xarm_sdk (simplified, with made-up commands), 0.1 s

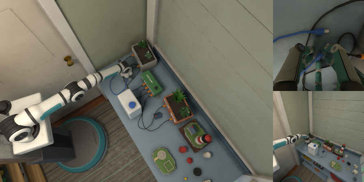R 740 319 22, 6 17 -98, 76 -65 -6, 38, tips 0 -27 146, 25 -9 147, 16 22 147, -16 22 146, -26 -8 147. Base. Camera 662 -334 1474, 7 32 -95, 95 -32 -4
arm.set_servo_cartesian([739.5, 319.2, 22.2, -176.6, -9.7, 49.0])
arm.set_gripper_position(203)
arm.move_thumb(0.0, -26.9, 146.5)
arm.move_index(25.3, -8.5, 146.8)
arm.move_middle(15.8, 21.6, 146.6)
arm.move_ring(-16.1, 21.8, 146.3)
arm.move_little(-25.6, -8.3, 146.7)
base.move(0.0, 0.0, 0.0)

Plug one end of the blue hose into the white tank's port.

arm.set_servo_cartesian([739.5, 319.1, 22.3, -176.6, -9.7, 49.0])
arm.set_gripper_position(206)
arm.move_thumb(0.0, -27.0, 146.5)
arm.move_index(25.1, -8.1, 146.3)
arm.move_middle(15.9, 21.6, 146.6)
arm.move_ring(-16.2, 22.0, 146.3)
arm.move_little(-25.9, -8.3, 146.9)
base.move(0.1, 0.0, 0.0)
